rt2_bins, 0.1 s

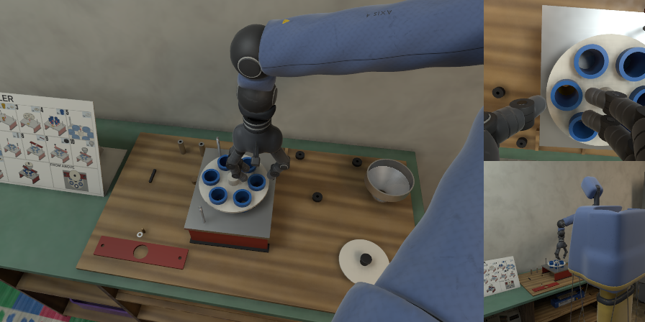R 654 -206 193, 1 0 -100, 10 99 0, 45, tips 0 -34 176, 15 34 178, -15 33 178. Camera 141 -215 907, 61 6 -79, 4 -100 -4

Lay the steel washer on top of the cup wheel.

0 128 128 130 128 128 128 176 128 127 128 128 128 128 128 128 128
